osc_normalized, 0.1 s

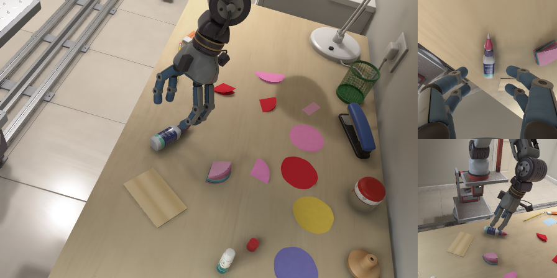R 873 -61 90, -18 -29 -94, 84 -54 0, 66, tips 18 -41 147, 18 41 147, -18 41 147, -18 -41 147. Camera 967 -624 678, -1 65 -76, 96 23 18

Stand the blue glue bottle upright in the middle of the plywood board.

[-0.001, -0.010, -0.035, 0.000, 0.000, 0.000, 0.08, 0.000, 0.015, 0.000, 0.000, -0.017, 0.000, 0.000, -0.017, 0.000, 0.000, 0.017, 0.000]
